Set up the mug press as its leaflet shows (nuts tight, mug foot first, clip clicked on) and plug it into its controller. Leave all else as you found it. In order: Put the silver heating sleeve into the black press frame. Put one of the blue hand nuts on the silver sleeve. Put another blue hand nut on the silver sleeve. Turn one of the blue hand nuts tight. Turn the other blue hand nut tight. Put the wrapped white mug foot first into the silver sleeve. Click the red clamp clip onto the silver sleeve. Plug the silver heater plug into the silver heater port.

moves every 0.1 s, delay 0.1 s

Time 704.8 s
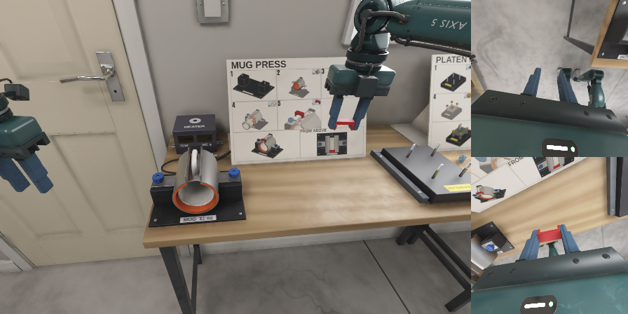C536 R559561362500600500600500493040e596511297 L411570322500600500600500492033e371536262 E495536

R444499481500497500500
R444500481500497500500
R444500481499497501500
R445500481499497501500e469491509
R444501481500497500500
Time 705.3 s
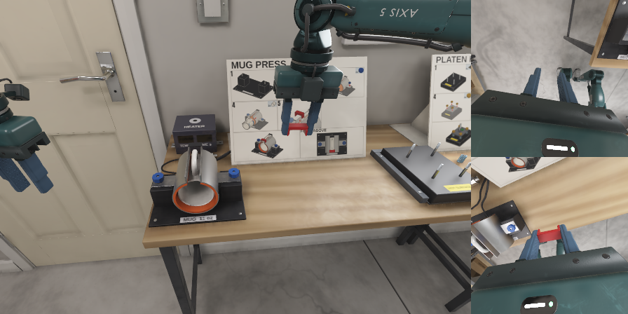C536 R530560352500600500600500499040e585507301 L411570322500600500600500492033e371536262 E495536

R444500481
R445500481500498500500
R445500481500497501500
R444501481500497501500
R445502482500497500500
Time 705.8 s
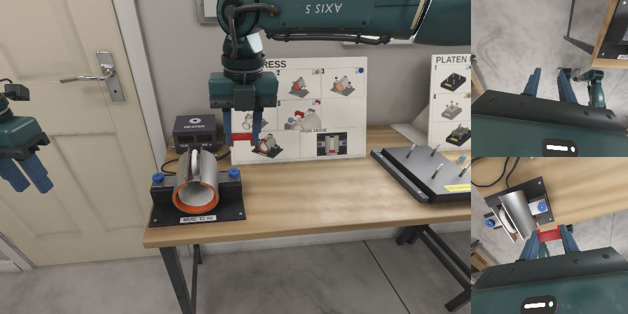C536 R501560343500600500600500503040e565503305 L411570322500600500600500492033e371536262 E495536

R454508485500497500500
R466514488500497501500
R482518494
R493516498500499500500
R499510500
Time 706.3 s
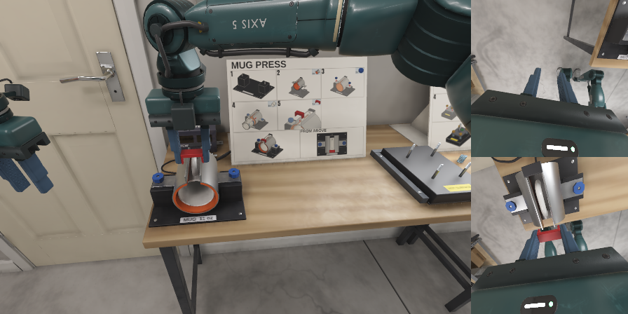C536 R480565336500600500600500508040e548506307 L411570322500600500600500492033e371536262 E495536

hold
hold
hold
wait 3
R500506500501499500500
R499512500502499500500e500500500
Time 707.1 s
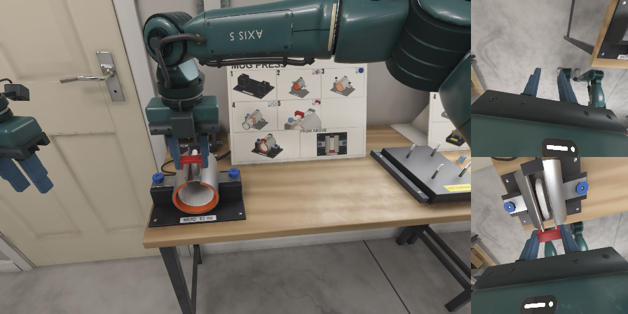C536 R479568336500600501600500509040e548507307 L411570322500600500600500492033e371536262 E495536

R499515500e500501500
R500514500
R500513500
R500511500
R500510500
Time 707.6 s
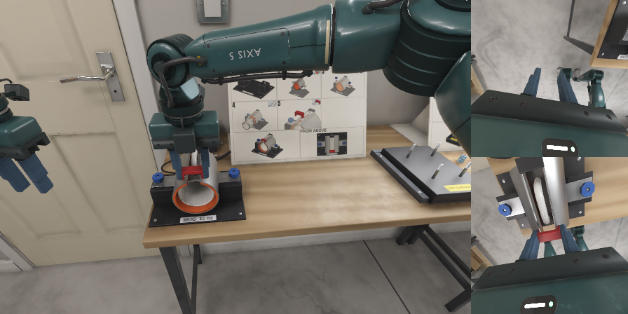C536 R479575336500600502600500509040e548508308 L411570322500600500600500492033e371536262 E495536

R500512500
R500513500
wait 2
R501508500
R501503500500500500500
R500500500
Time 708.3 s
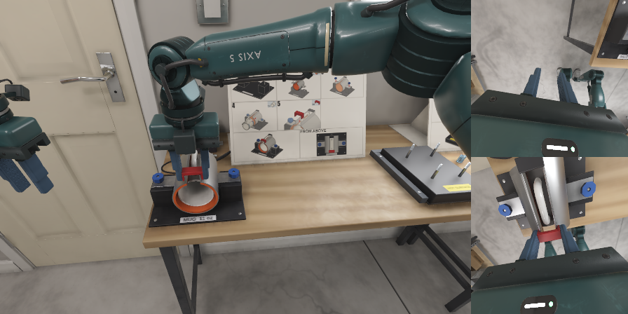C536 R479575336500600502600500509040e548508308 L411570322500600500600500492033e371536262 E495536

R500497500
hold
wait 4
R500499500
R500501500501500500516
R500502500
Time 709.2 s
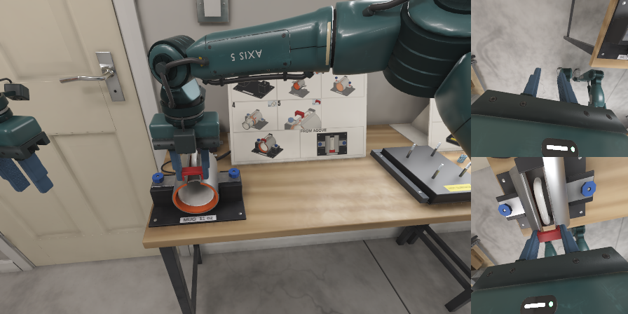C536 R479575336499600501600501509040e548508308 L411570322500600500600500492033e371536262 E495536

R501502500
hold
hold
hold
R500490500 L506492505501494499527
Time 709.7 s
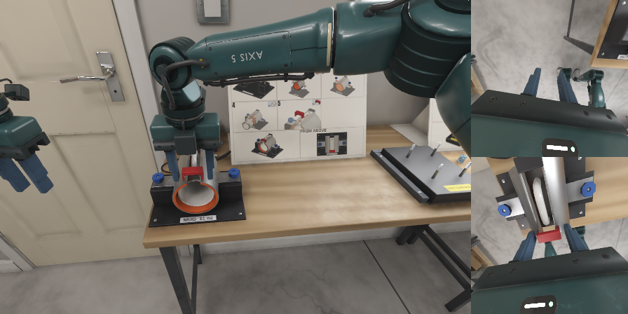C536 R479575336499600502600500509056e548508308 L411570322500600500600500492033e371536262 E495536

R502478499 L513483512501487497500
R511469497 L523474521502479495500
R522468495 L531471529502474493500
R536472491 L537473535501470492500
R546479488 L540480537501469492500
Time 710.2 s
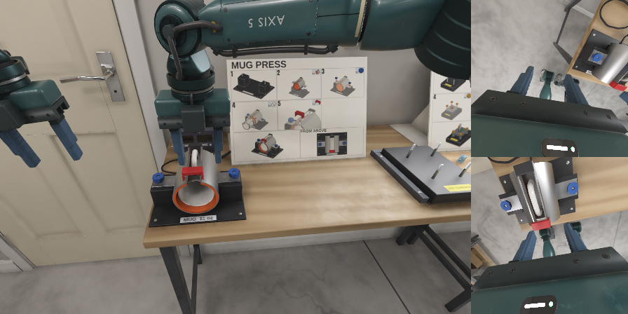C536 R485563334499600502600501509056e553503306 L422560332508600504597491525060e376532271 E495536

R552486487 L542489539500469492500e528490531
R554492487 L543495541500470491500e530491530
R555497487499500499500 L543498541499471491500
R555499487e550501480 L543499541498471491500
R555500486e550504477 L544500541498471490500
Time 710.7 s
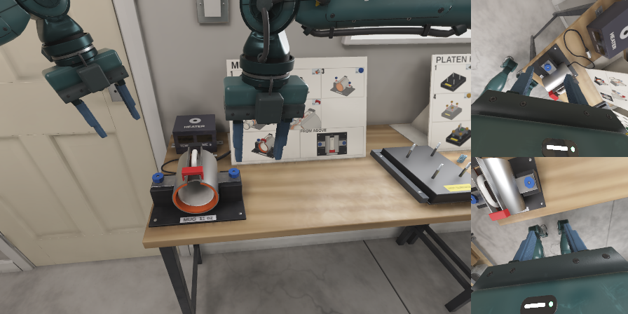C536 R513557327499600502600501509056e580499299 L444555353519598509567480571060e392527288 E495536

R555501486e549509475 L543501541497471490500
R555501487e547513474 L542507540496470489500
R555500487e545516471 L541515539496469488500
R555500487499500499500 L536527535495468487500
R555501486 L530537530493468487500
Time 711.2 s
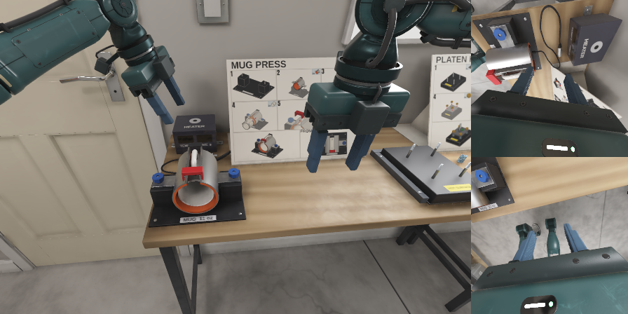C536 R544557319499600501600501509056e610507281 L468561375532593517509479597060e416529302 E495536

R555500487 L523546525493470487500
R554500487 L519550520493472487500
R549500488 L514548515493475488500
R541501490499500499500 L511541512494480490500e504521502
R530500493 L508529509496486493500
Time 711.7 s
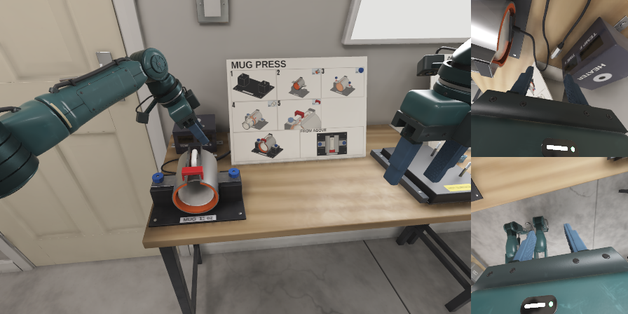C536 R570557312499600501600501509056e625522265 L478584385542588522460496592060e422542305 E495536

R519500496 L505519506497491495500
R509500498 L503510503
L500504501500498499500
hold
hold
